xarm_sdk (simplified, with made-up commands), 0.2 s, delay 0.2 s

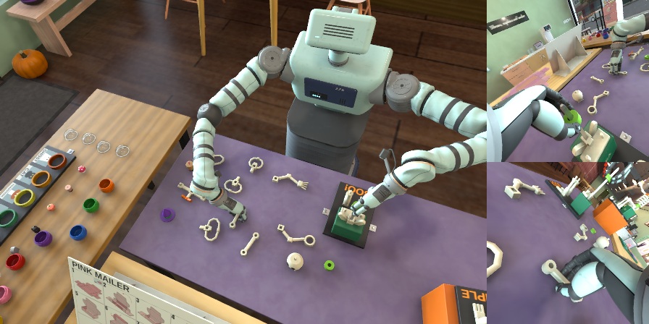R 633 -162 12, 0 0 -100, 3 100 0, 15, tips 13 26 104, 18 53 105, 3 53 105. L 538 201 193, -6 -33 -94, -93 35 -6, 23, tips 12 -23 104, 17 -58 106, 3 -59 107. Base. Camera 1064 135 1098, -49 -28 -82, -41 91 -7
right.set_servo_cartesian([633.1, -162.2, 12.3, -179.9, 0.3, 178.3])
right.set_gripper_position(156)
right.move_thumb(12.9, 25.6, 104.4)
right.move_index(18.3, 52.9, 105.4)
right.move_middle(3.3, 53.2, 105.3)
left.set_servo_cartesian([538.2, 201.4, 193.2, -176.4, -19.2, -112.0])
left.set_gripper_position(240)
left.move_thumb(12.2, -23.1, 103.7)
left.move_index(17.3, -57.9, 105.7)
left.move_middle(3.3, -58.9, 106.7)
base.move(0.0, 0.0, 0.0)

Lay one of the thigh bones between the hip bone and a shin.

right.set_servo_cartesian([633.2, -162.2, 11.4, -179.9, 0.3, 178.4])
right.set_gripper_position(161)
right.move_thumb(13.0, 25.8, 104.9)
right.move_index(17.3, 54.0, 105.5)
right.move_middle(3.2, 53.1, 105.3)
left.set_servo_cartesian([538.1, 201.3, 134.4, -176.4, -19.2, -112.0])
left.set_gripper_position(82)
left.move_thumb(13.1, -32.9, 101.2)
left.move_index(17.0, -52.8, 104.5)
left.move_middle(3.5, -55.4, 105.8)
